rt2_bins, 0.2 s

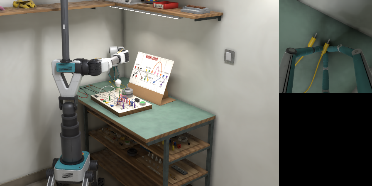R 747 -234 838, 5 0 -100, 59 -81 3, 11, tips 0 -13 199, 9 6 198, -10 6 199. Base. Camera -2608 -814 1935, 94 9 -34, 10 -99 0

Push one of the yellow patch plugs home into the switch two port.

0 118 130 143 128 132 126 255 128 128 128 128 128 128 128 128 128 128 128 128
